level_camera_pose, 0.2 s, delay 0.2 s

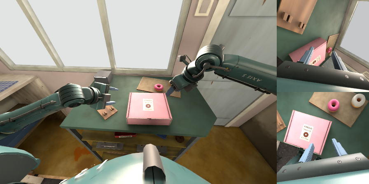R 173 299 345, -18 92 34, 88 -1 48, 60. L -128 338 354, 41 63 66, 21 -77 61, 60. Base. Head 6 41. Camera 482, 0 66 75, 100 0 0
R543575336482592534588499548060 L468584339541563566521423561060 B500500500 E500500

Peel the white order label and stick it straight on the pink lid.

done
